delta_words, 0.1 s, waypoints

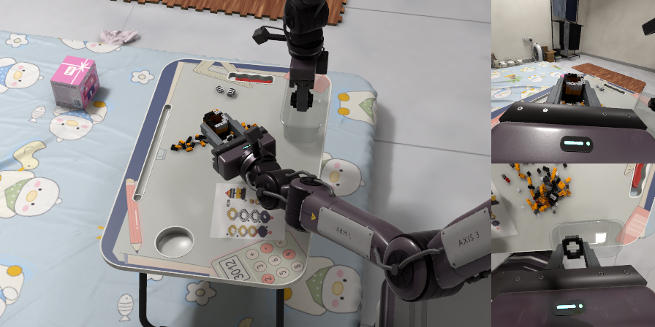R 91 1115 1228, 0 100 0, 15 0 99, 37. L -79 1081 1118, -55 5 84, 84 1 55, 37. Camera 1568, -2 73 69, 100 2 0

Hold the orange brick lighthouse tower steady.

R right 2 down 6 away 1 cw 1 close 37 L right 1 tipaway 0 close 10
